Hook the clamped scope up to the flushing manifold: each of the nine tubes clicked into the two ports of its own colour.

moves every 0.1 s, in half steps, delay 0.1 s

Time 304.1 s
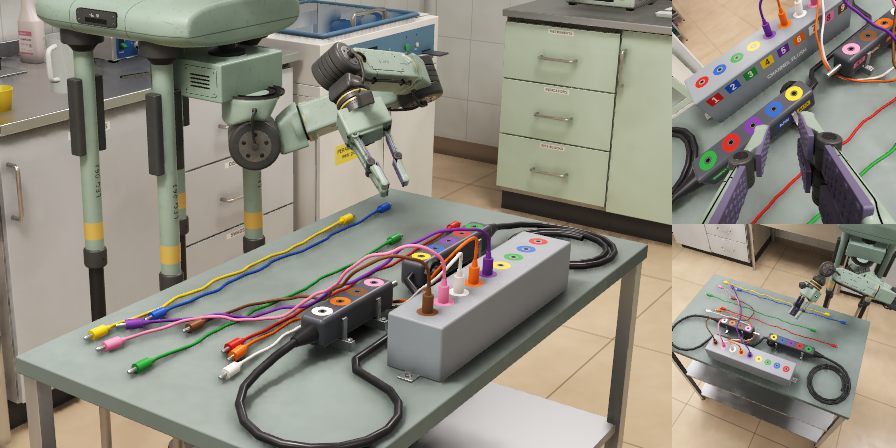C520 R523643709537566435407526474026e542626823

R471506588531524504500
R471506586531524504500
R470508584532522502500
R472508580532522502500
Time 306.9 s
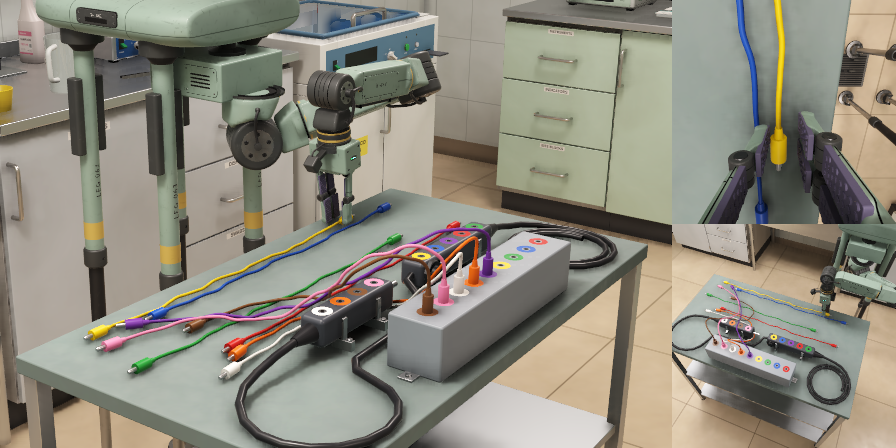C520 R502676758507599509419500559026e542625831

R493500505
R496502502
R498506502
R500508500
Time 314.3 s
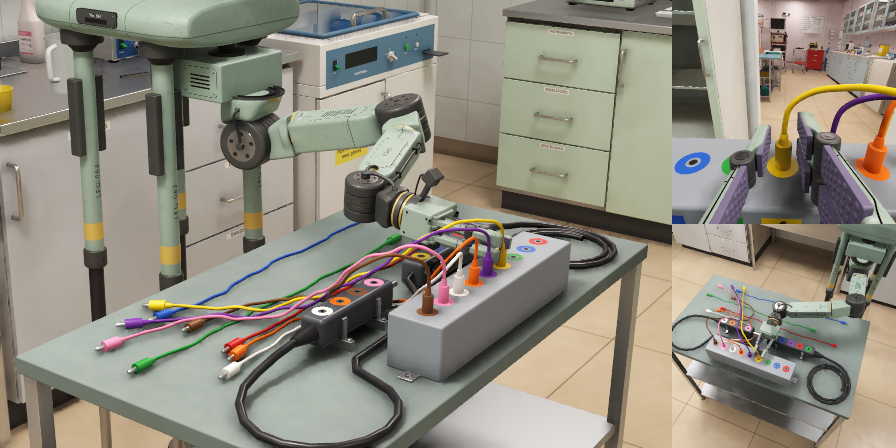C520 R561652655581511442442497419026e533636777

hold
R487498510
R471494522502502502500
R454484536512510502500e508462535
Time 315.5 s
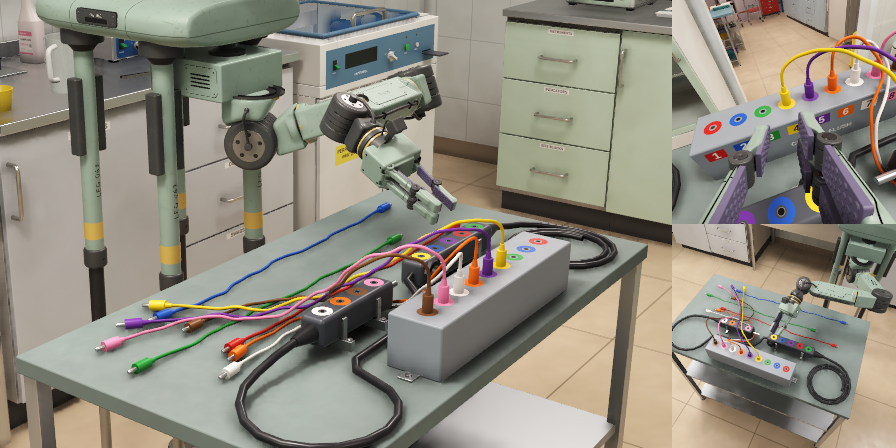C520 R540644680560542432421520442026e540626802

R478494565531522506500e507496556
R480496563529522506500e503490554
R482498563531524506500
R482500563531524506500
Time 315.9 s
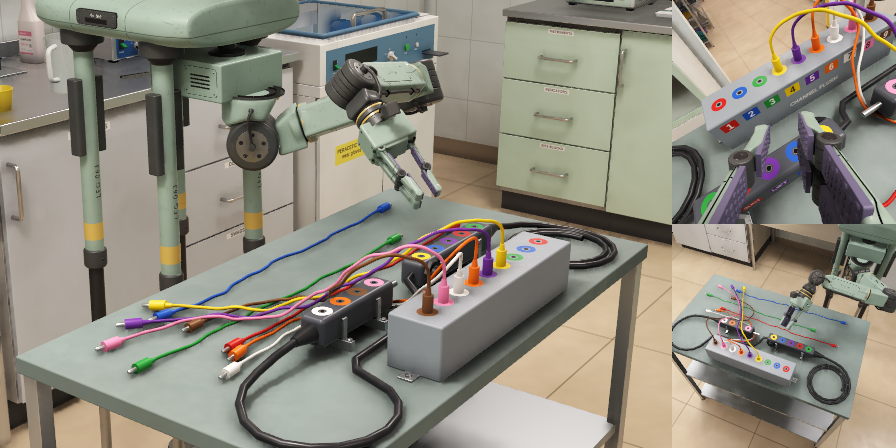C520 R536643694547559435412527461026e542626814

R483502561529524506500
R485504558531524506500
R487506556531522506500
R488506552531522506500
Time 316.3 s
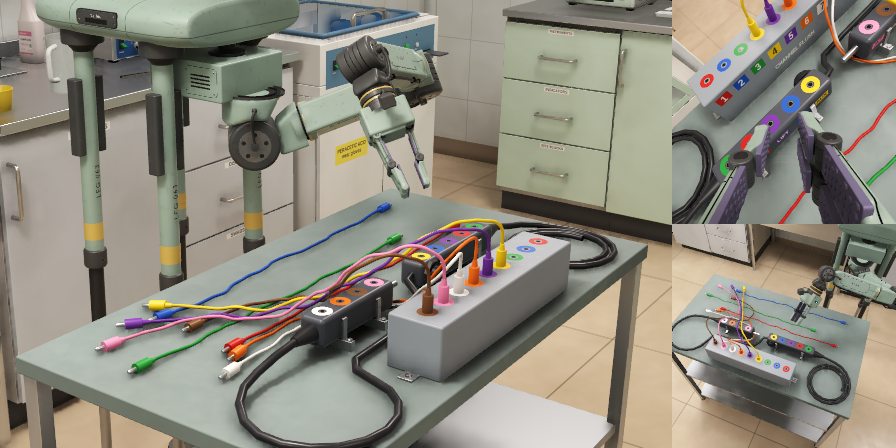C520 R532644707534574442406530483026e542625823

R488506552531524504500
R490508550531524504500
R490510546531522504500
R491510541533522506500
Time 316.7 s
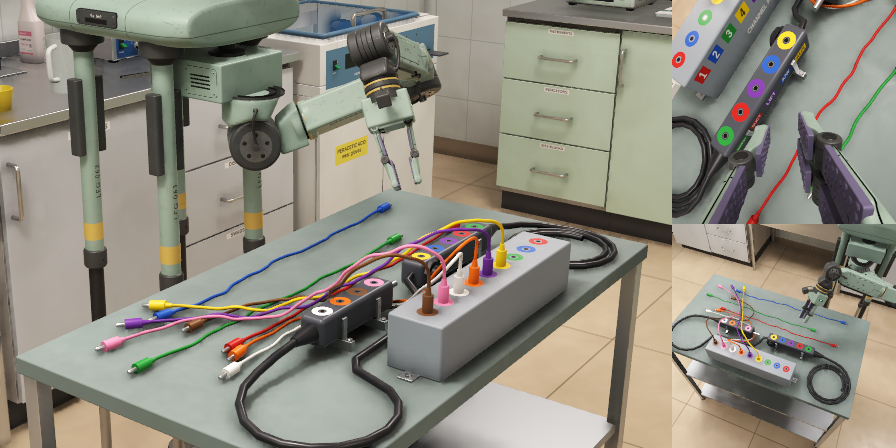C520 R530645718523586455404529506025e542624826

R491510537533522506500
R492512535533522504500
R492514533531522504500
R494514529531520504500
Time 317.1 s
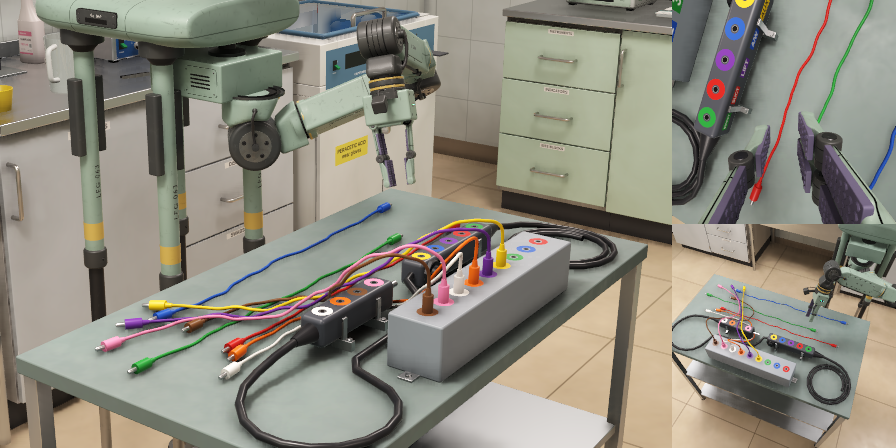C520 R528647726514595474406522528025e541622824

R495512525531520504500e491478475
R497514521533520504500
R496514517531520504500
R498516512531520504500
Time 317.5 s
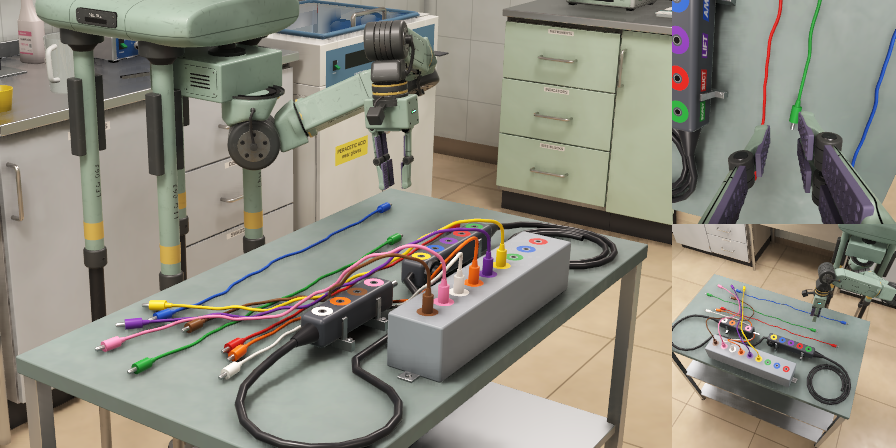C520 R527650731509599495411510545026e540619819

R499514508529520504500
R501508504518512502500
hold
R500500502502500500500
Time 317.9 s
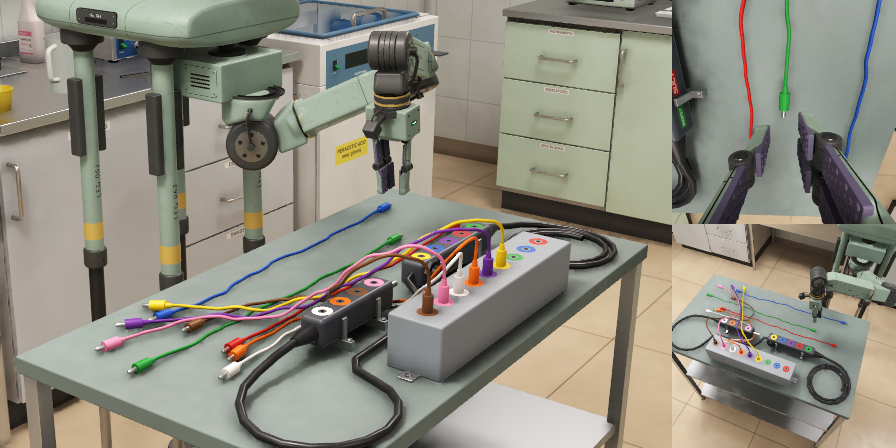C520 R527653733507599510417500556025e539619811

hold
R498508498500502500500
R490546487500506500500
R485584480500510500500
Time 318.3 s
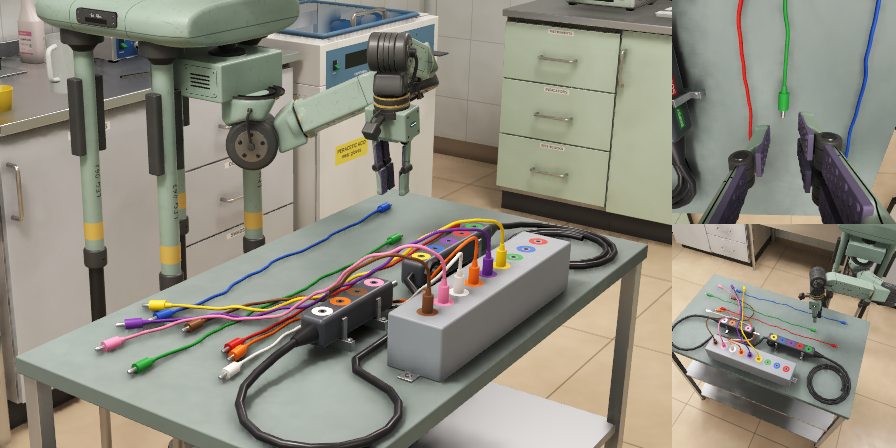C520 R527654732507599510418500557026e539619811

R488596483
R495582495
R498562500
R500544500
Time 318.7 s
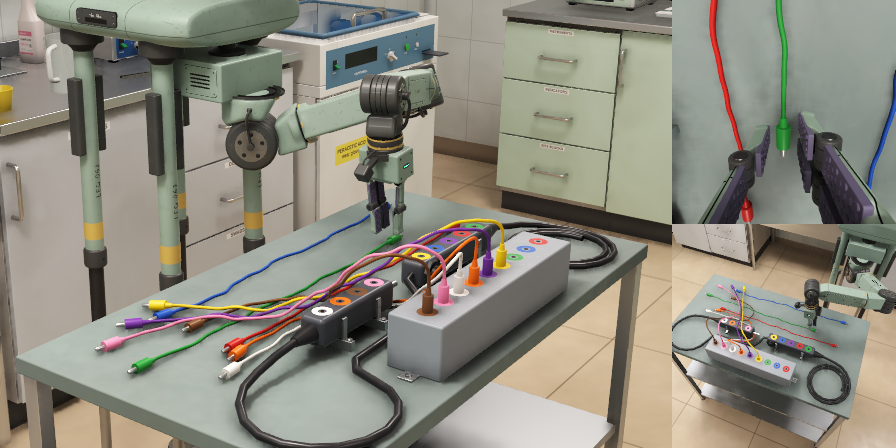C520 R525673730507599511420500560025e542627809

R500528500
R502514500
R500506500
hold
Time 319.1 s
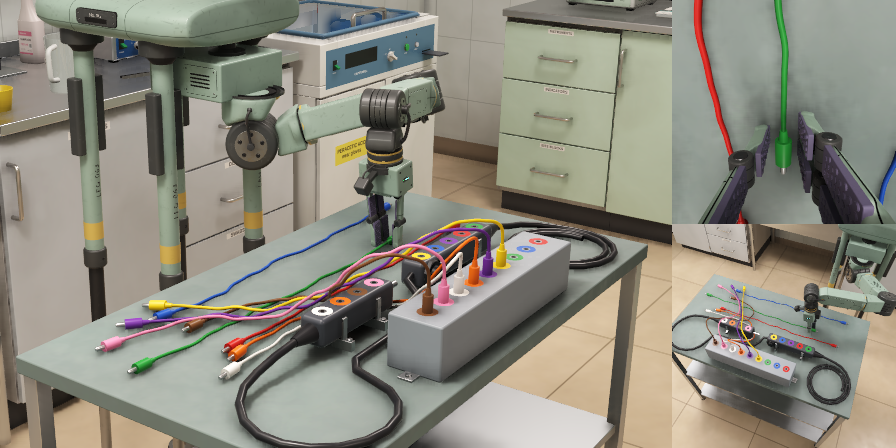C520 R524677730507599510420500560025e543630810

R500506500500500500475
hold
hold
hold
hold
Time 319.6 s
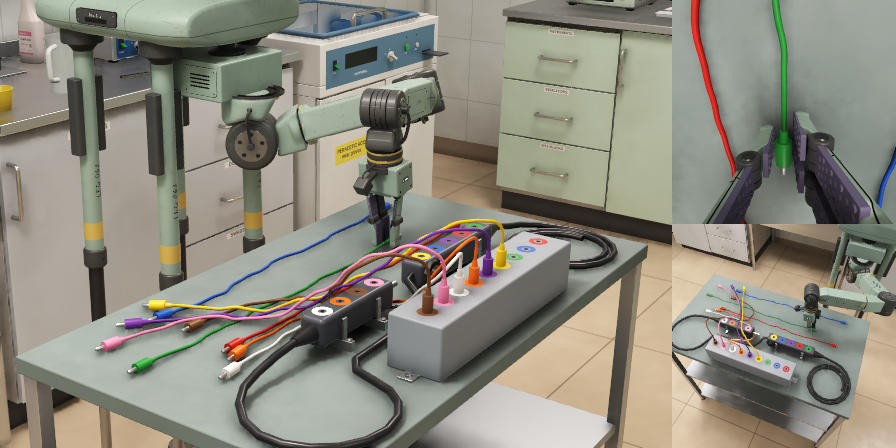C520 R524677730507599510420499560015e543630810

hold
hold
hold
hold
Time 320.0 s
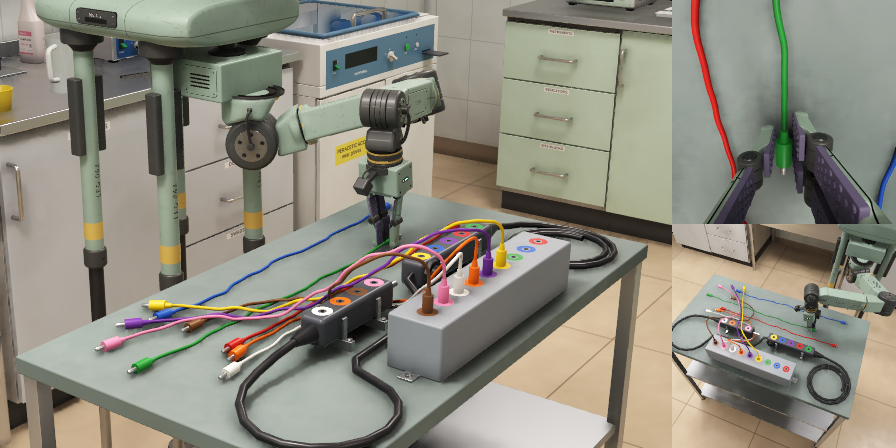C520 R524677730507599510420499560015e543630810

hold
R504484499
R504460498498498498500
R503430490490488499500
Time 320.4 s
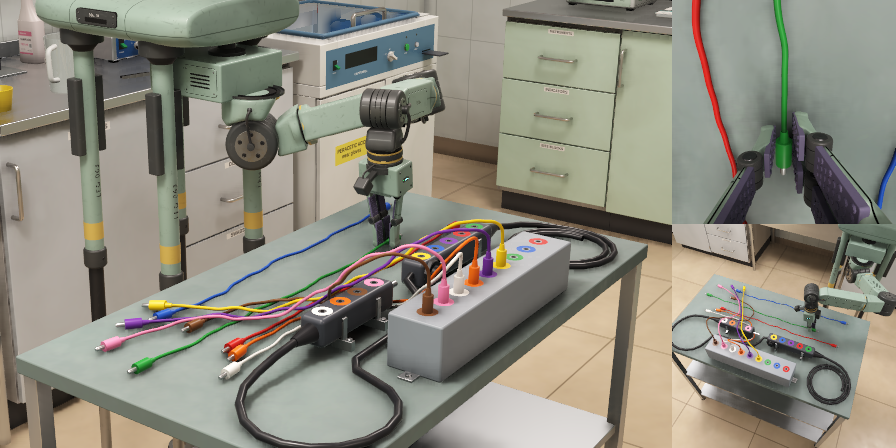C520 R524677730507599510420499560014e543630810

R505414477482478500500
R510418465478472499500
R514432454478470499500
R518442447477470497500
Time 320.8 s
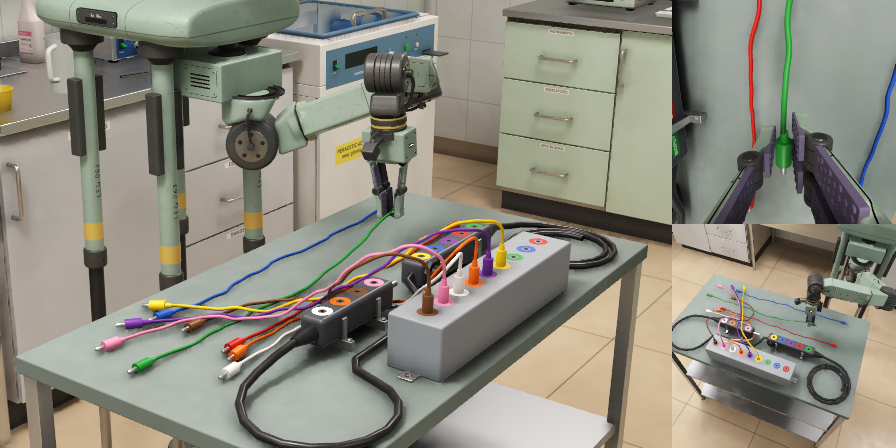C520 R526660725507600500413506548014e540623811

R517452445477472497500
R519460445477472497500
R522466447475472497500
R524470447475470495500
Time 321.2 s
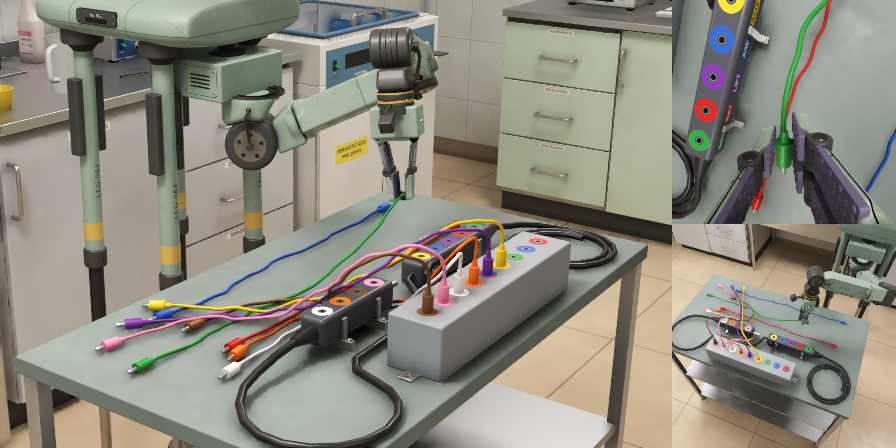C520 R529650714510599486405513527014e538618807

R524474449475470493500e500506484
R524478451475472493500e506522481
R526482452475472493500e504518481
R526482454477472493500e502514484
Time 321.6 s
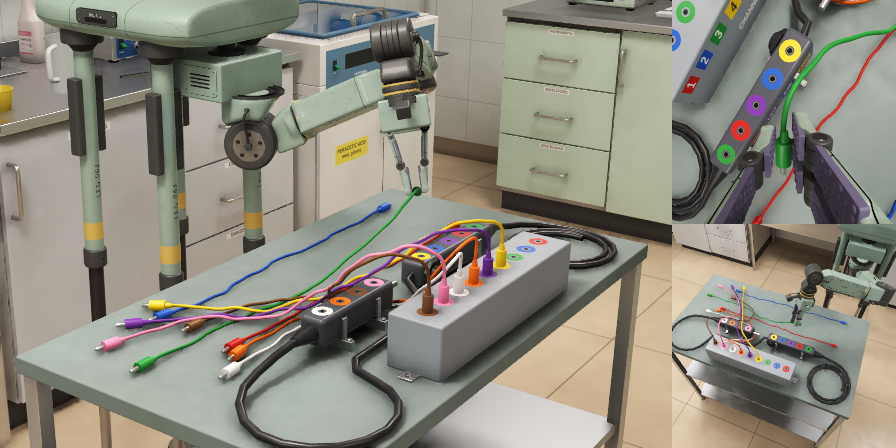C520 R534644703518594471402519502014e537619803

R526482454475474493500e503516479
R528486454475474491500e504516483
R531490456475472491500
R531490456474474489500
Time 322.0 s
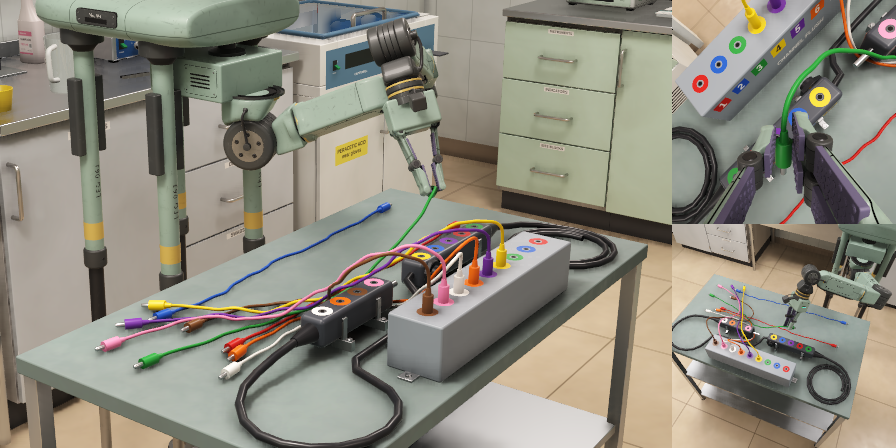C520 R539640694528588461404522482014e537622799

R533490458474474489500
R531492460474476489500e493490495
R531496460474476487500e493490495
R533498462472476485500
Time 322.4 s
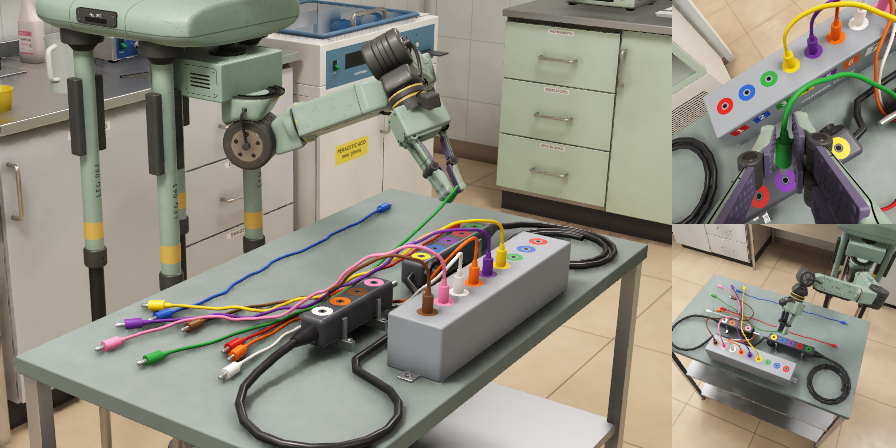C520 R547638684544576452413523457014e536621797

R533500462472476485500
R534502465474478485500
R534502465472480485500
R534506467472480485500
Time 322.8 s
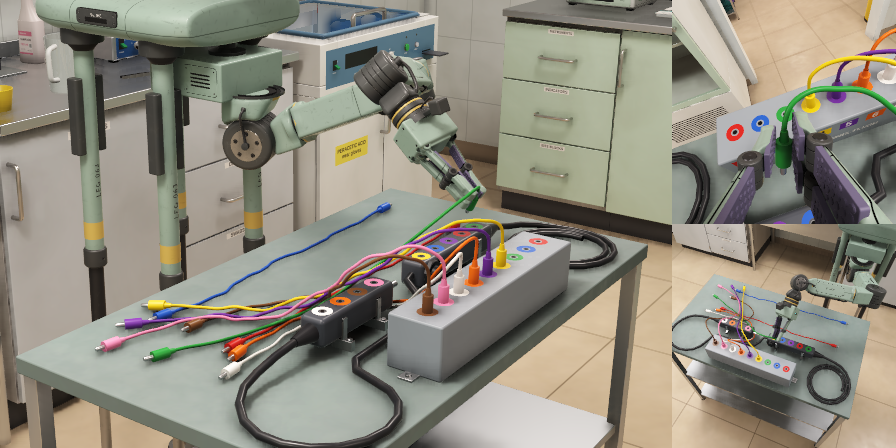C520 R554638675559561447424521438014e535622794

R532508470472482483500
R529512472472484483500
R527514474470484484500
R526516479469486482500
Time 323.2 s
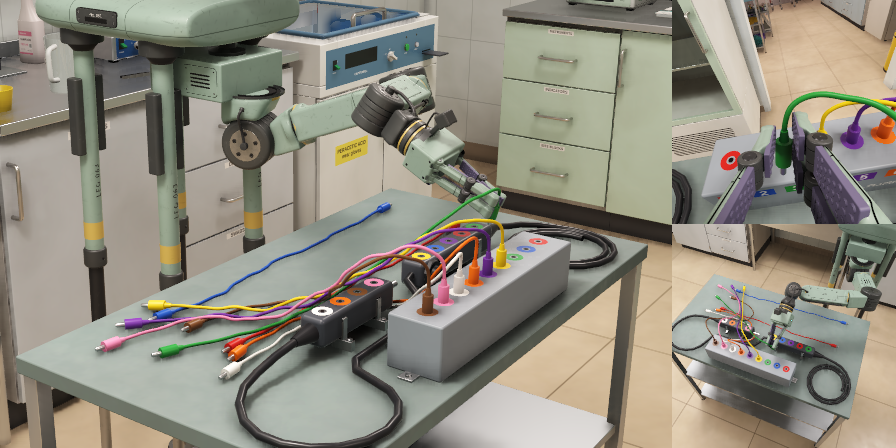C520 R561640669573542446435514425014e535625790

R524520481469486482500
R520524483470488484500
R515524488470490486500
R507514495481494490500
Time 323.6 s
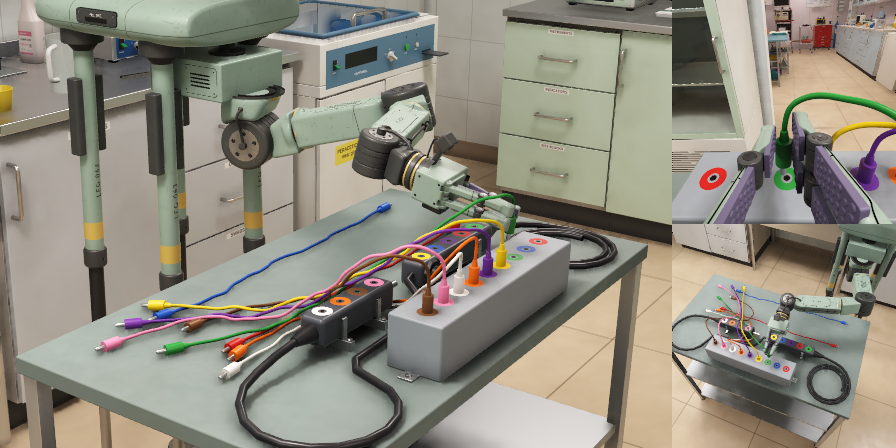C520 R566644664582520446445504417014e536633785

hold
hold
R500500500
hold
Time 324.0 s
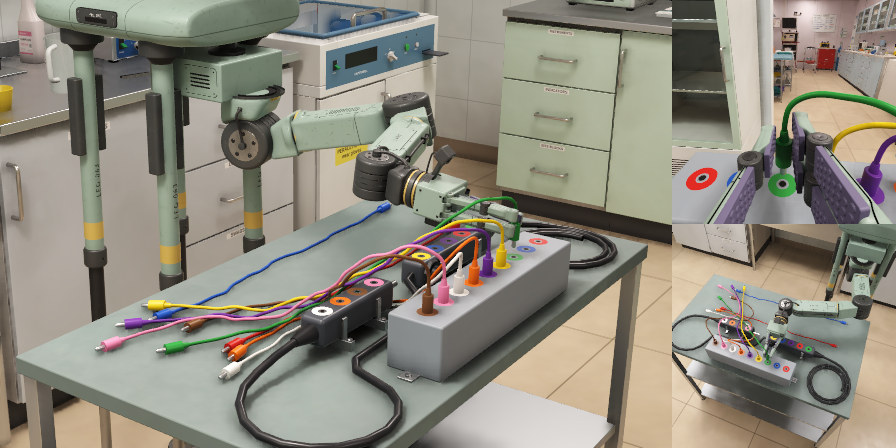C520 R567645664584512447447499415014e536636784

R502506500e498494500
R502516500500500502500e498492500
R500522500e498492500
R500522500e498494500
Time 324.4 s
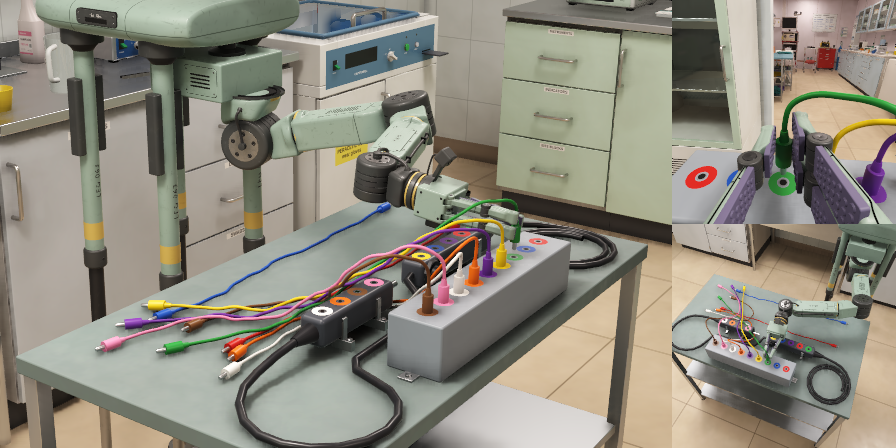C520 R567647663584512447447499415014e536635784

R500520500e498496498
R502524500500500502500e500502498
R502530500
R502538500503500506500
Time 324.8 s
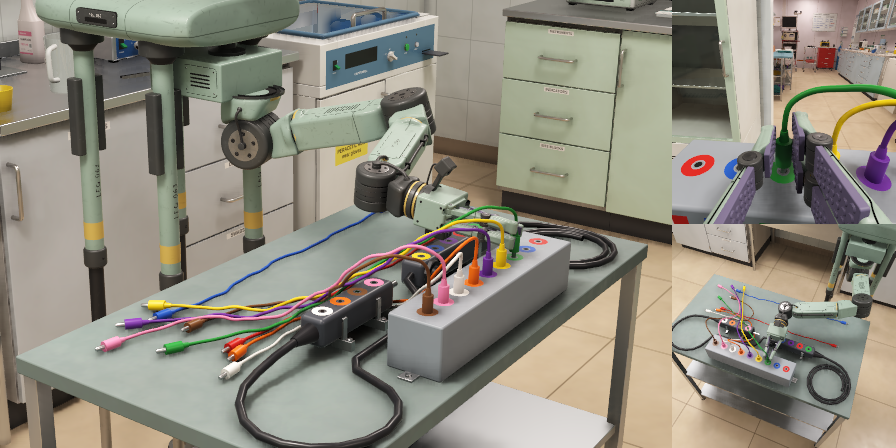C520 R567651663584512447447498415014e536635784

R504544498505500507500
R504554498507500509500
R504556498
R504554498
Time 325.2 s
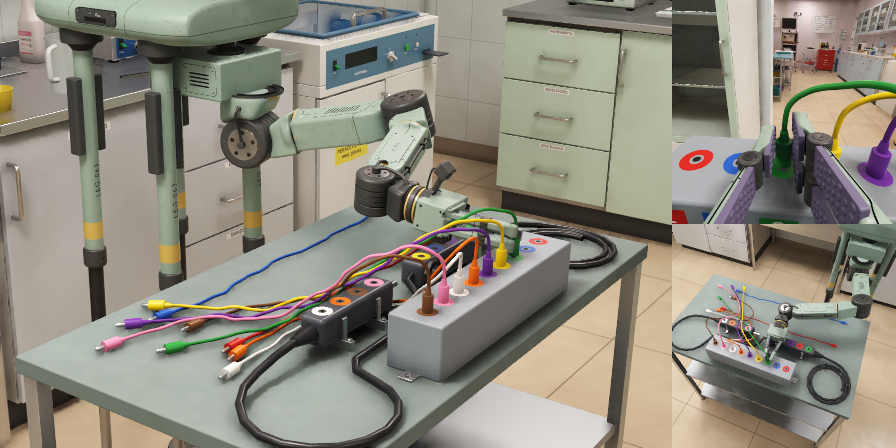C520 R567652664584511447447497415014e536636783

R506548497
hold
hold
R504522498505500505500
R502500500502500502500
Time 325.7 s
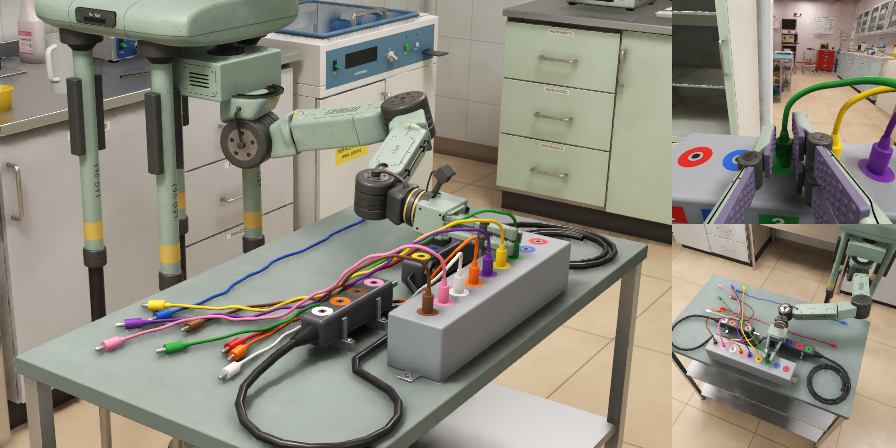C520 R567653664584511447447497416014e536637783

R502494500500500500500
R500494500500500500511
hold
hold
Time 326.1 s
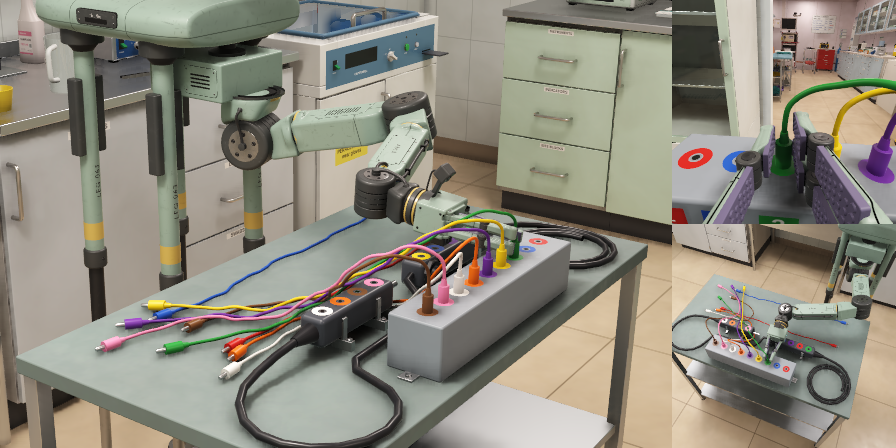C520 R567652663584511447447498416018e536636784

hold
hold
hold
R487498510
R470494520e502486512
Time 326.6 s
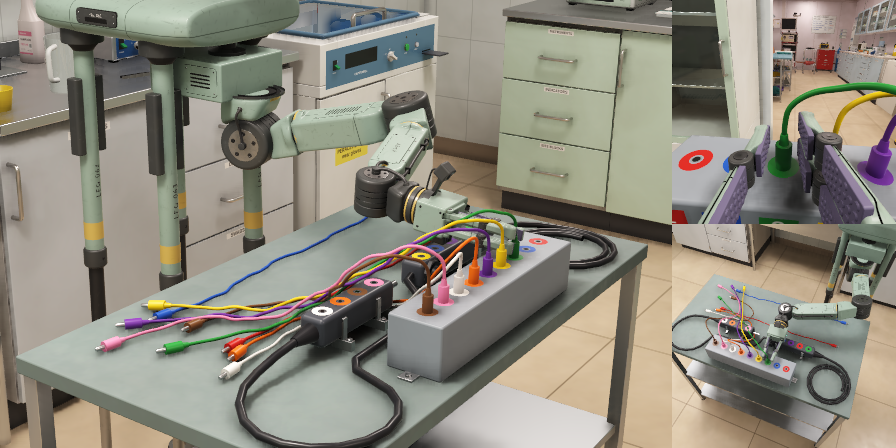C520 R567652663584511447447498416026e536636784

R456486532512508502500e504464534
R449478543525518505500e507448556
R446476553529522506500e507444572
R449480561531522508500e511464575
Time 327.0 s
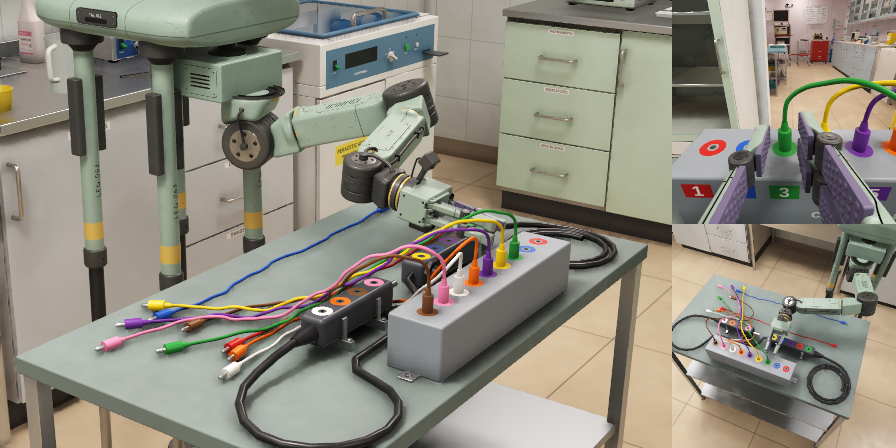C520 R559650670580517443441504419026e537629791

R454484566531522508500e520496576
R459484572531522506500e522510578
R461486577531524506500e514502583
R464488581531524508500e512506581
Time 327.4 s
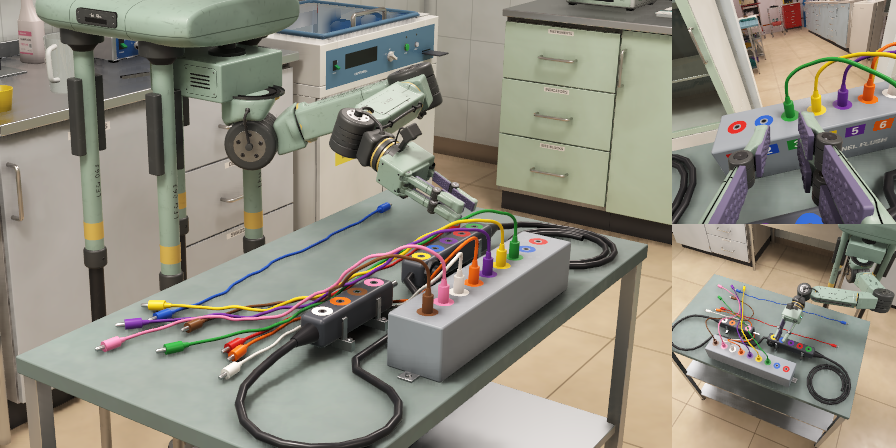C520 R549646684569534436429518432026e541626807

R468490585531524508500e512514577
R471492586531524506500e506508576
R473494586529524506500
R473498586529522506500
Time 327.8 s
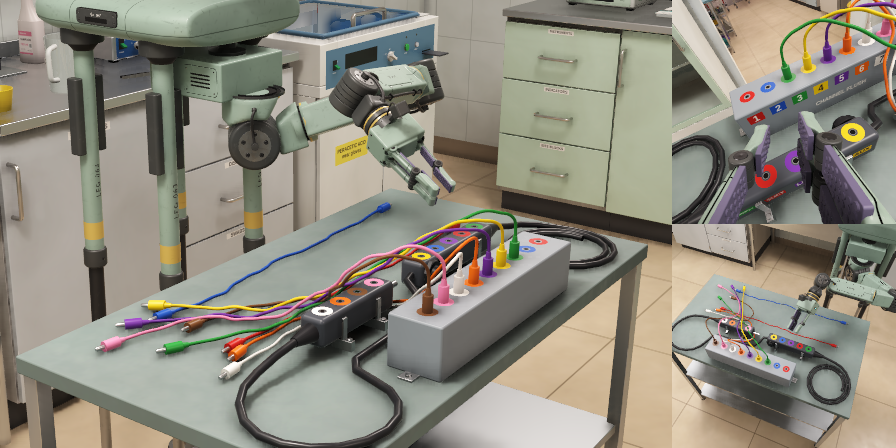C520 R543644700557550435418526448026e543627824

R475498590531524508500
R475500590531524508500
R477500592531524506500
R479502587531524506500
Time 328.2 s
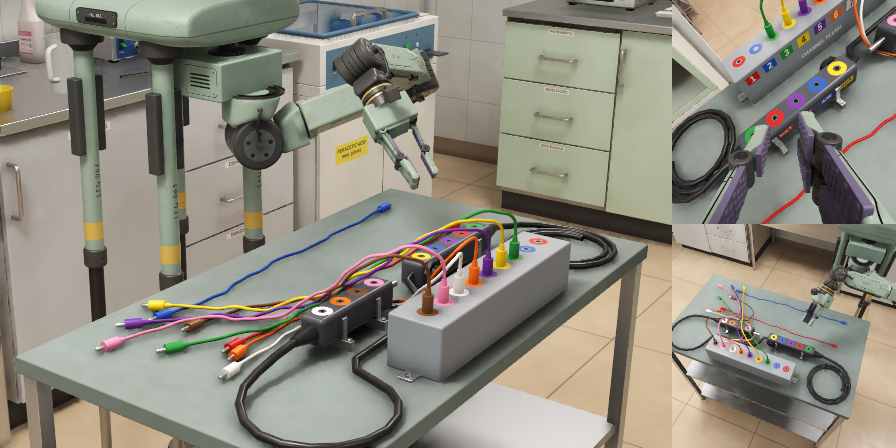C520 R536643721542568440409532472026e541627840

R479504587531524506500
R479504585531524506500
R480506583531524508500
R482508585533524508500e484498536
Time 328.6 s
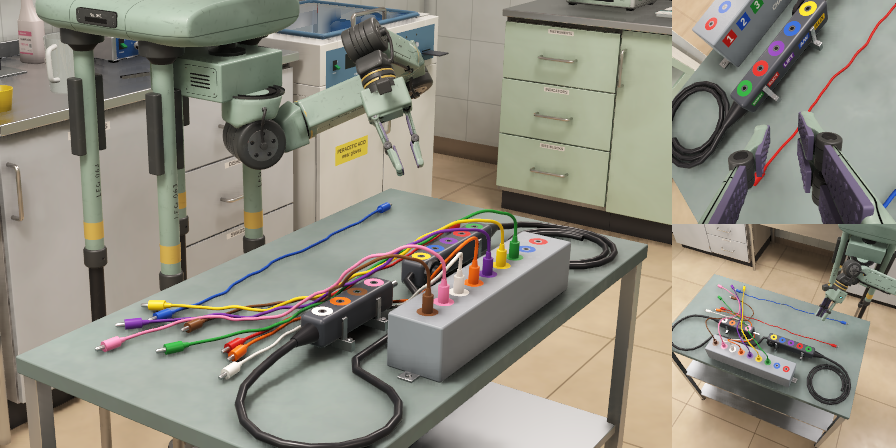C520 R532644740530581449405532495026e539628851

R482508583533522506500e484494534
R482508579533522506500e487494526
R485510572531522506500
R487512570533524506500
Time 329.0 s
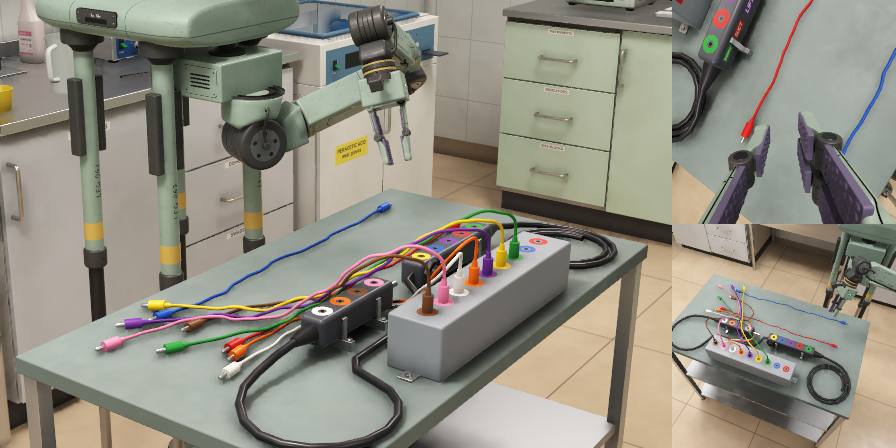C520 R528646757520592465405527518026e536628858

R486514564533524506500e478474521
R489514558533522506500e474462519
R492514549533520506500
R493516541533520506500
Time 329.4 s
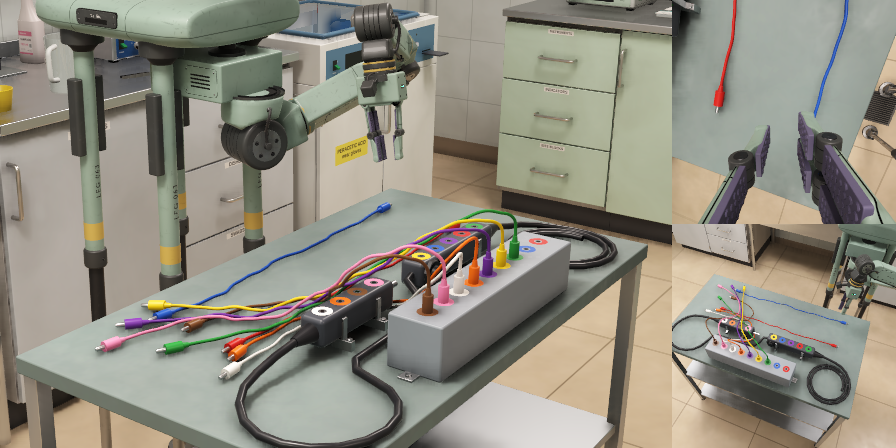C520 R526649771512598485409517539026e532624862

R494520529533522506500
R496518519531520506500e501474474
R497512510521512503500e494474485
hold
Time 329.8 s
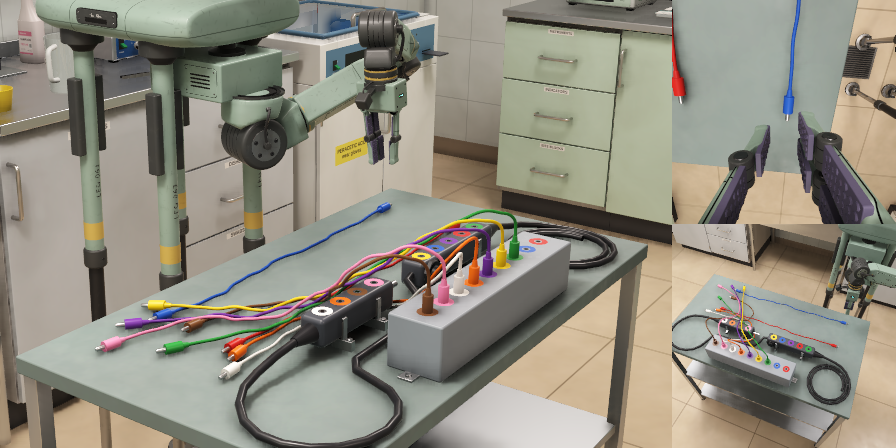C520 R524652778507600506416502554026e532621858

hold
hold
R492542485500504500500
R485584476500508500500
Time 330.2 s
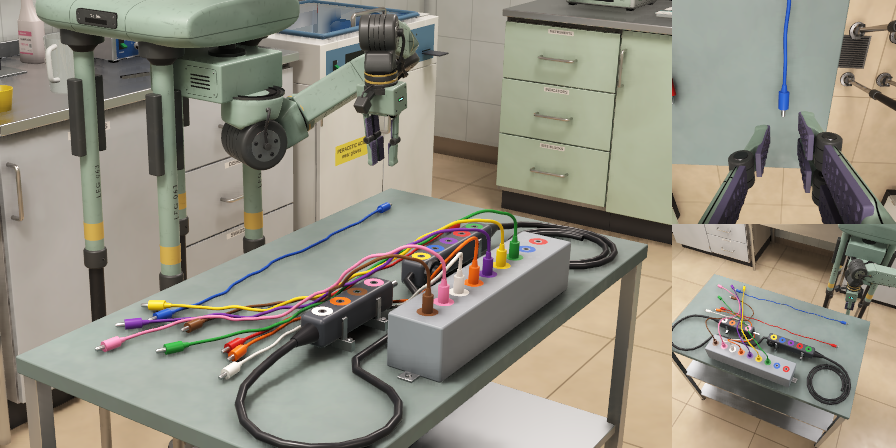C520 R524653778507599510417500556026e532619858

R490596481
R495582493500502500500
R498562500
R500546500
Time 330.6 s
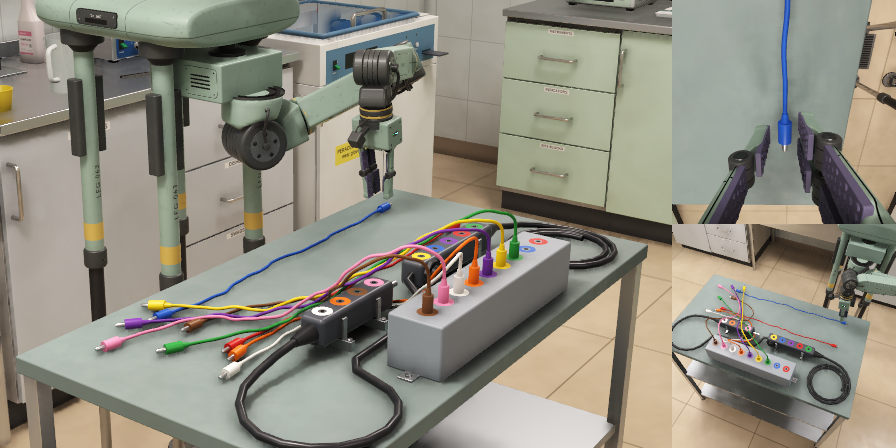C520 R522671775507599510419500559026e536626856

R502528500
R500514500
hold
R500504500500500500475
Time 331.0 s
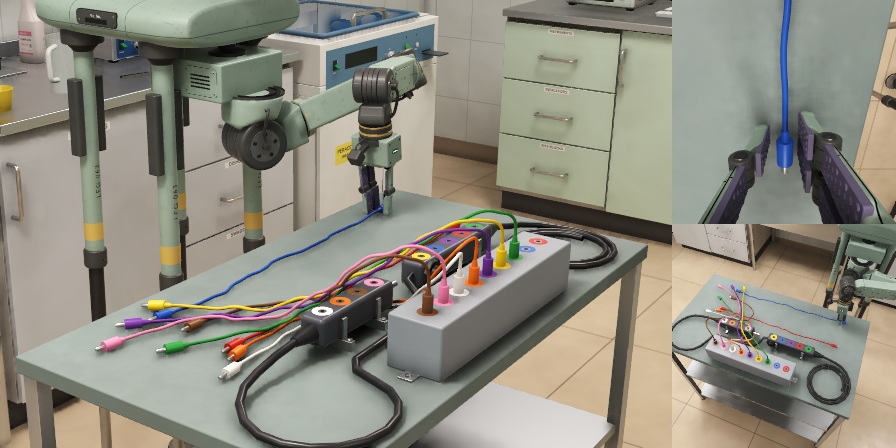C520 R522677775507599510419500559025e537629856

hold
hold
hold
hold
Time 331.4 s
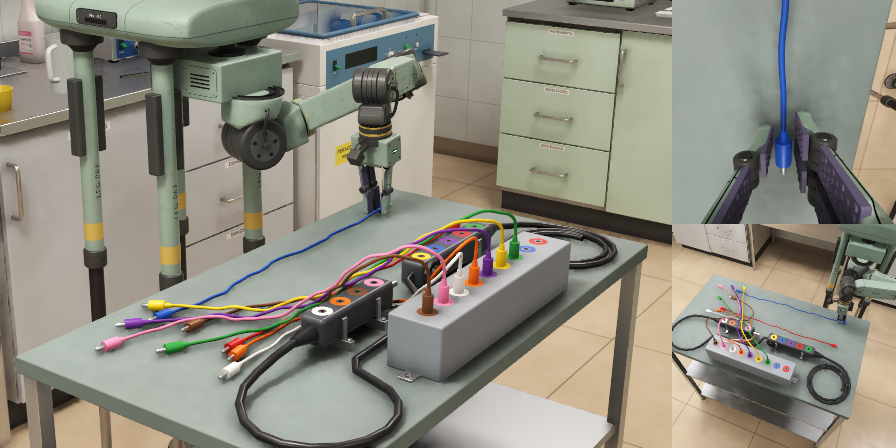C520 R522677775507599510419500559016e537629856

hold
hold
hold
hold
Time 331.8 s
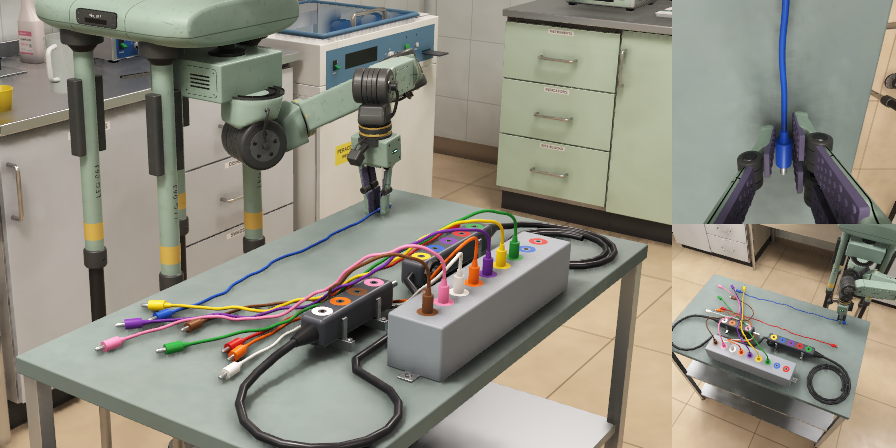C520 R522677775507599510419500559014e537629856

hold
R502482500
R502458498498498500500
R505436489490490499500
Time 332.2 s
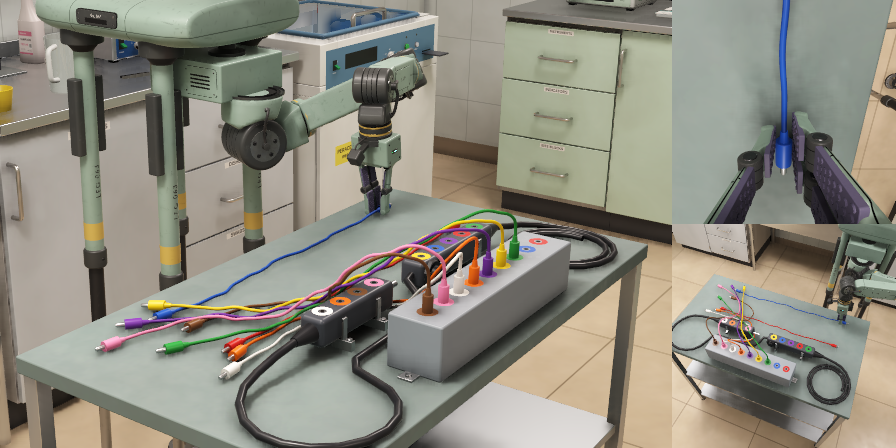C520 R522676775507599510419500559014e536628856

R509428477480480499500
R517428460474474499500
R523434445473474497500
R529442430475474497500
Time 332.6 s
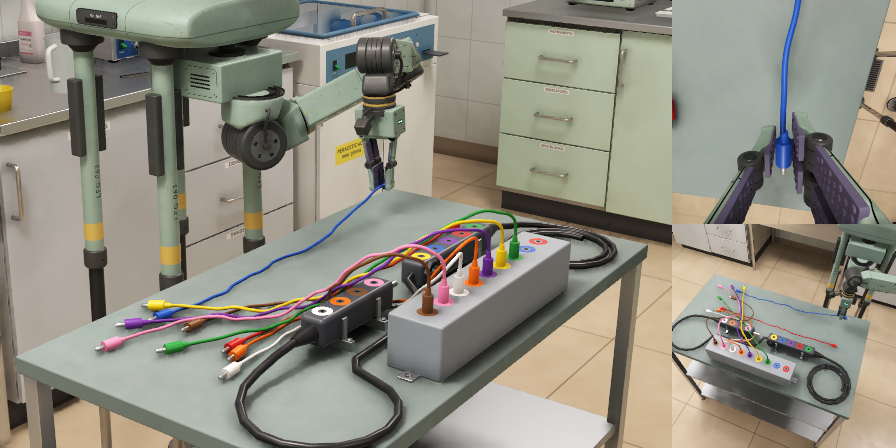C520 R524662770507600498412507548014e534624857

R534446419473472497500
R536456417474474499500
R538460415473474497500e517500456
R539464410473474497500e524512447
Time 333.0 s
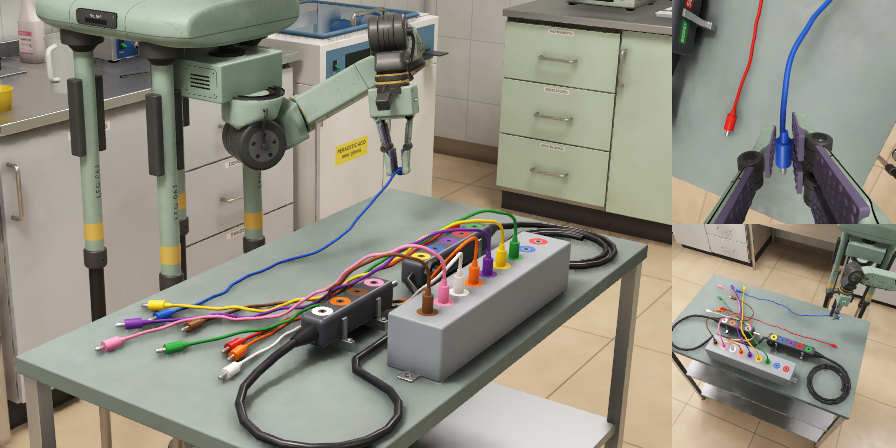C520 R531650754510598482405515528014e535619850

R541470410473474497500e518508451
R543474410471472498500e520516447
R541478412473474495500e522526447
R541482412473474495500
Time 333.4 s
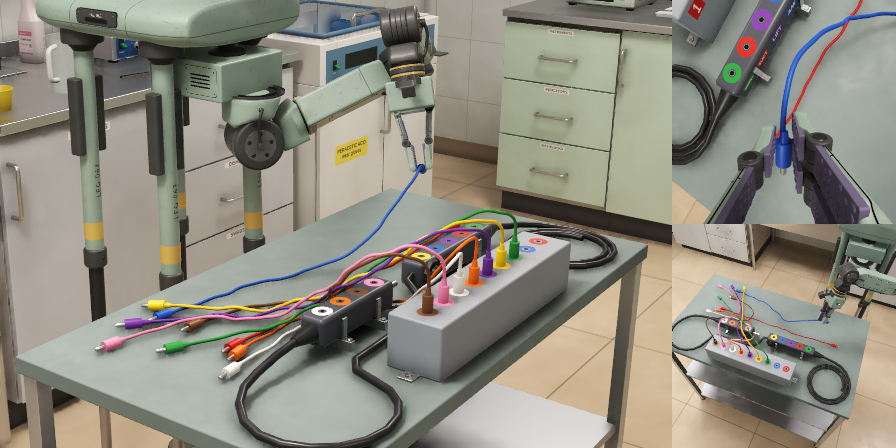C520 R539643735516593466402519505014e539621838

R540484416473474493500
R540484416473472493500
R540488418473474493500
R540492420473474491500e507512457
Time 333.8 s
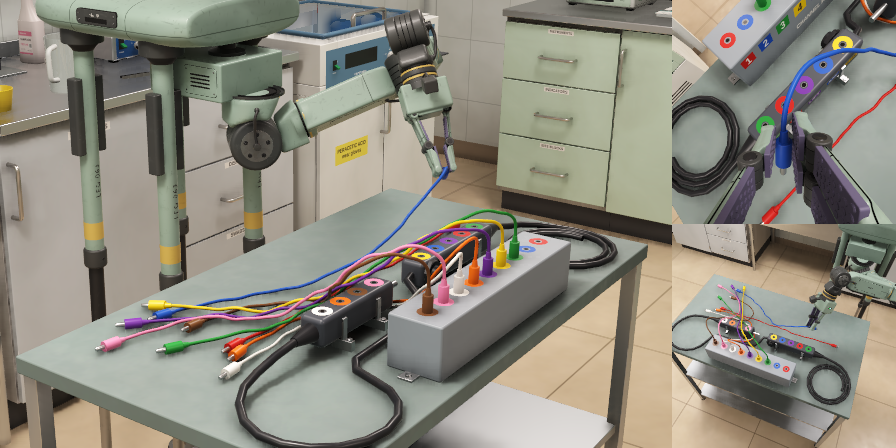C520 R548639716527584454404521482014e541622828

R539494427472474489500e512530452
R537498429472474489500e510528454
R538500433472476489500e505518461
R534500437472476487500
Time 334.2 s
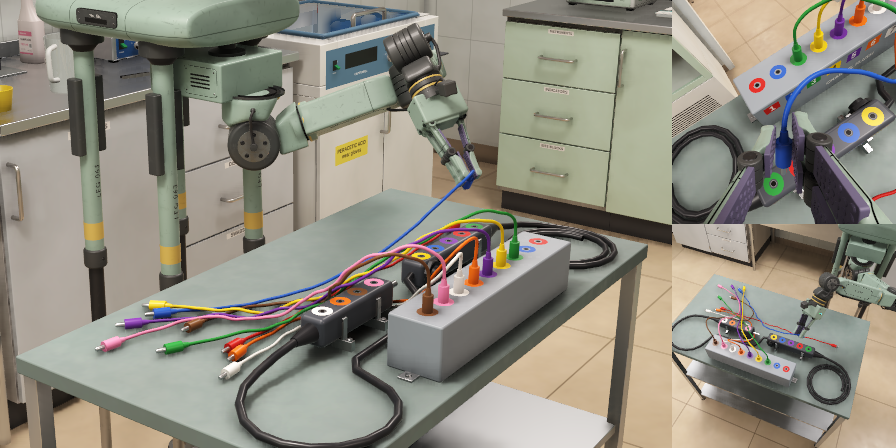C520 R556638700541573445411521460014e542625818

R535502441472476487500
R533506443472476487500
R532508448474476487500
R526510454474478485500
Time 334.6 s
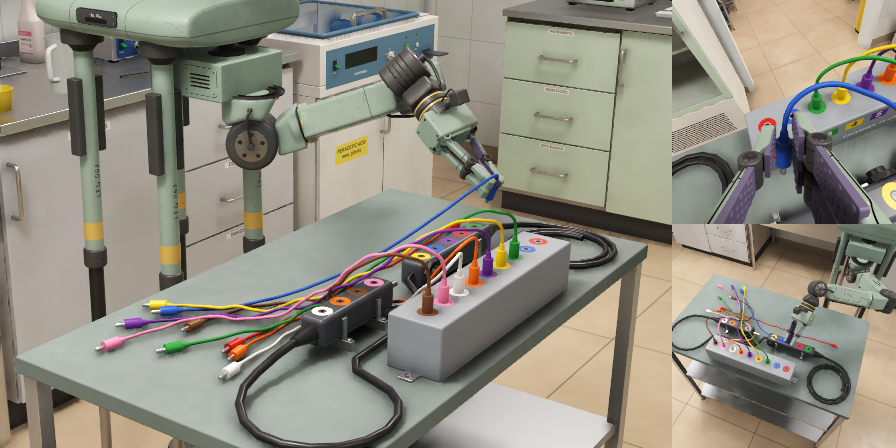C520 R563638687557557441421518442014e542627810

R525512459472478485500
R524516463472478483500
R522516467472478483500e495516464
R519518473474480485500e496516466
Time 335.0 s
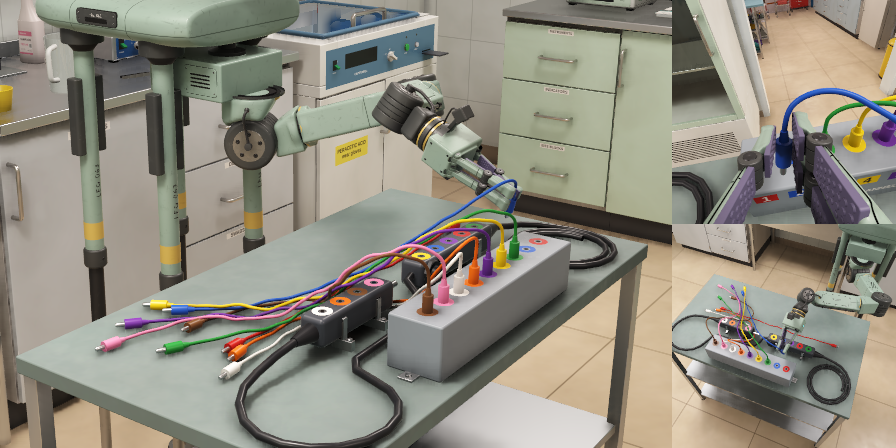C520 R569640678571539442433512426014e541631801

R518518480474482485500e498526466
R514522484472482483500e498532466
R513522488474482485500e494520469
R507512493483488490500e496510480
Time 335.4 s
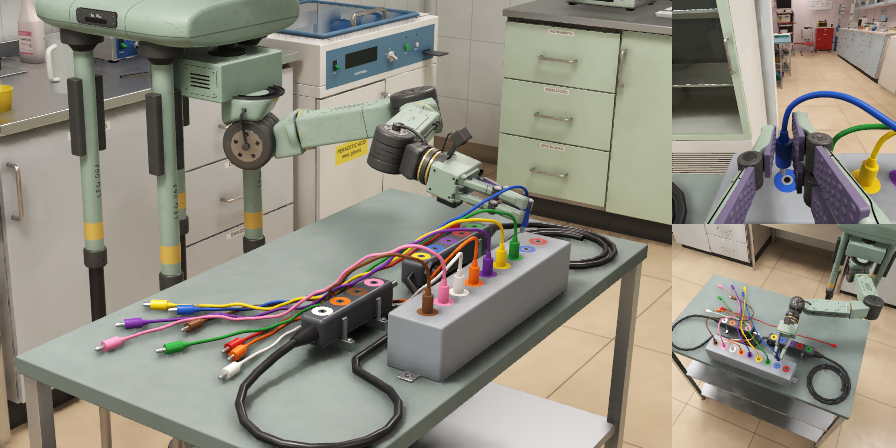C520 R573644673583519447445503416014e541636794

R502502498494496497500e497500490
hold
hold
R500512502500500502500
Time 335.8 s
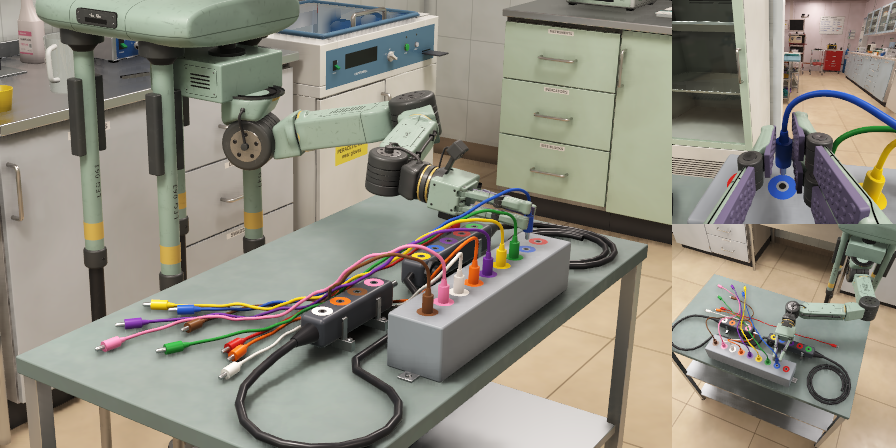C520 R574645672586511450450498414014e540637791

R498522502501500504500e501496504
R500524502e498488502
R500518500e496486501
R500522500e498496498
